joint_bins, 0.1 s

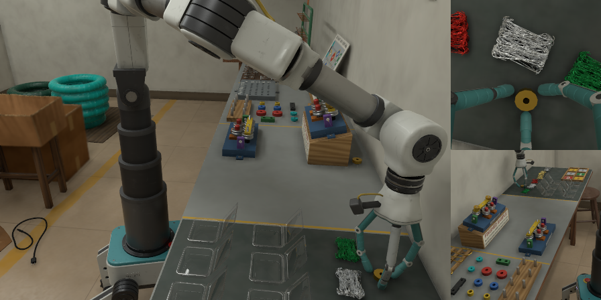R joints 82 68 -114 69 99 -59 -61, 498 -663 13, 0 0 -100, 50 86 0, 37, tips 0 -25 200, 22 13 200, -21 13 200. Torso joints 396. Base. Camera 102 -1157 544, 15 89 -42, 99 -16 0

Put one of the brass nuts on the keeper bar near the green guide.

128 128 128 129 127 128 129 55 128 128 128 128 128 128 128 128 128 128 128 128 128
